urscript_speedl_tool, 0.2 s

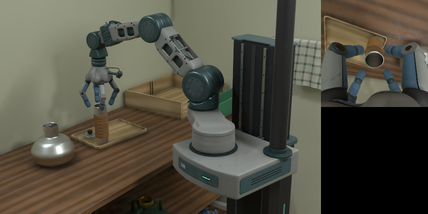R -265 623 1877, -5 100 2, -95 -4 -31, 73, tips 0 -46 157, 46 0 157, 0 46 157, -46 0 157. Base. Camera 813, -1 33 95, 100 2 0

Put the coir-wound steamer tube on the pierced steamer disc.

speedl(in_tool([0.006, -0.004, 0.142, 0.00, 0.00, 0.00]), a=5)
rq_move(139)
set_thumb([0.000, 0.000, 0.000])
set_index([0.000, 0.000, 0.000])
set_middle([0.000, 0.000, 0.000])
set_ring([0.000, 0.000, 0.000])
set_base([0.000, 0.000, 0.00])
